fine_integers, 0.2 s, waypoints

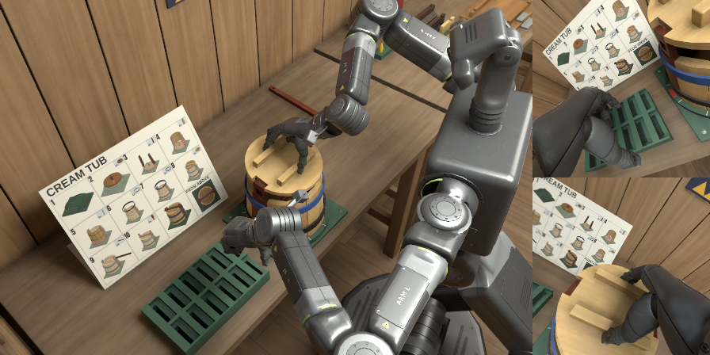R 415 96 243, 19 17 -97, 96 -25 14, 89, tips 15 -3 124, 23 101 125, 6 100 125, -10 43 56, -22 42 51. L 400 328 163, 0 0 -100, -98 18 0, 59, tips 15 4 124, 15 -97 126, 6 -44 74, -10 -40 66, -21 -39 60. Base. Camera 29 879 1146, 33 -58 -74, -89 -45 -4
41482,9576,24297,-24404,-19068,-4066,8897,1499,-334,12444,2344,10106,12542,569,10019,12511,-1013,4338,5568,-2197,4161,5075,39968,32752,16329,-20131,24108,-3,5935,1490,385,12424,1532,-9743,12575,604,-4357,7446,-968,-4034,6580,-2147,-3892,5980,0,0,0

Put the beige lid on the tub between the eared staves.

41796,9463,23891,-23903,-18435,-2968,7406,1499,2766,12444,2291,8489,12753,549,8357,12502,-1026,4366,5552,-2156,4161,5070,39976,32744,16324,-20128,24107,0,5926,1487,356,12421,1506,-9675,12569,605,-4366,7416,-970,-4036,6535,-2130,-3899,5952,1,-7,-2
